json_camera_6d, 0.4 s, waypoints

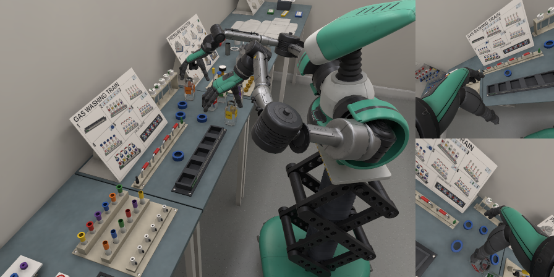R -58 -272 1478, 3 84 54, -97 -10 22, 96, tips 15 -12 123, 24 105 124, 6 106 125, -10 40 66, -21 39 60. L 53 -115 1136, 2 79 62, 100 -1 -1, 96, tips 15 12 123, 21 -106 124, 4 -106 125, -13 -107 122, -28 -104 102. Base. Camera 908, -2 -79 -62
{"right": {"position": [-0.058, -0.272, 1.478], "rotation": [-0.236, 0.532, -0.813, -0.971, -0.101, 0.216], "gripper": 0.096, "thumb": [0.015, -0.012, 0.123], "index": [0.024, 0.105, 0.124], "middle": [0.006, 0.106, 0.125], "ring": [-0.010, 0.040, 0.066], "little": [-0.021, 0.039, 0.060]}, "left": {"position": [0.053, -0.115, 1.136], "rotation": [0.001, -0.616, 0.788, 1.000, -0.012, -0.011], "gripper": 0.096, "thumb": [0.015, 0.012, 0.123], "index": [0.021, -0.106, 0.124], "middle": [0.004, -0.106, 0.125], "ring": [-0.013, -0.107, 0.122], "little": [-0.028, -0.104, 0.102]}, "base": [0.000, 0.000, 0.000]}

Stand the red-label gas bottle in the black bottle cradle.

{"right": {"position": [-0.065, -0.294, 1.540], "rotation": [-0.396, 0.570, -0.720, -0.918, -0.230, 0.322], "gripper": 0.096, "thumb": [0.015, -0.012, 0.123], "index": [0.024, 0.106, 0.124], "middle": [0.005, 0.106, 0.125], "ring": [-0.010, 0.040, 0.066], "little": [-0.021, 0.039, 0.060]}, "left": {"position": [0.053, -0.115, 1.136], "rotation": [0.001, -0.616, 0.788, 1.000, -0.013, -0.011], "gripper": 0.096, "thumb": [0.015, 0.012, 0.123], "index": [0.021, -0.106, 0.124], "middle": [0.004, -0.106, 0.125], "ring": [-0.013, -0.107, 0.122], "little": [-0.028, -0.104, 0.102]}, "base": [0.000, 0.000, 0.000]}
